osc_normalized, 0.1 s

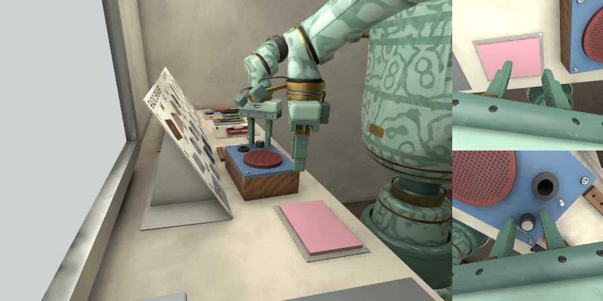R 439 -81 888, -1 0 -100, 85 -52 -1, 38. L 401 158 935, 1 -1 -100, -21 -98 0, 46. Base. Camera 556 629 1145, -3 -93 -37, -100 4 -3

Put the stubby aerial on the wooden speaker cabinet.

[0.003, -0.005, 0.075, 0.000, 0.000, -0.014, 0.31, 0.000, 0.000, 0.000, 0.000, 0.000, 0.000, 0.16, 0.000, 0.000, 0.000]
